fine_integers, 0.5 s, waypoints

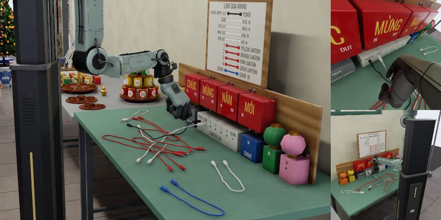R 392 251 70, -9 35 -93, 73 -62 -30, 9, tips 22 36 129, 23 77 130, 8 52 89, -13 49 80. Base. Camera 313 -1598 546, 1 97 -23, 100 -1 2
39154,25115,7019,-25412,-11279,-877,912,2243,3627,12899,2340,7677,13049,790,5222,8937,-1340,4858,7985,0,0,0

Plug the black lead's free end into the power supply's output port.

31717,27984,5798,-21267,-19655,-325,876,2270,3659,12816,2346,7687,13063,787,5235,8962,-1339,4858,7998,-7,0,0
